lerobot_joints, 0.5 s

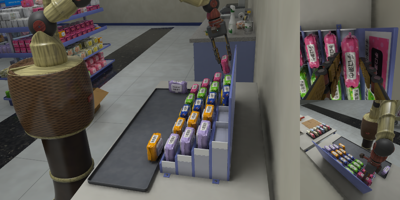R joints -17 59 12 43 -7 53 -62, 881 231 274, 24 -3 -97, 96 -13 24, 41. Torso joints 406. Base. Camera 780 -1194 678, -20 89 -40, 98 17 -10
{"j1.pos": -16.9, "j2.pos": 59.2, "j3.pos": 12.4, "j4.pos": 42.9, "j5.pos": -7.1, "j6.pos": 52.7, "j7.pos": -61.9, "grip.pos": 31, "t1.pos": 405.9, "forward.pos": 0.0, "left.pos": 0.0, "turn_left.pos": 0.0}

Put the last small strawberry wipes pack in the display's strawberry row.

{"j1.pos": -16.9, "j2.pos": 62.1, "j3.pos": 12.5, "j4.pos": 41.3, "j5.pos": -7.4, "j6.pos": 51.3, "j7.pos": -61.1, "grip.pos": 30, "t1.pos": 405.9, "forward.pos": -0.1, "left.pos": 0.0, "turn_left.pos": 0.0}
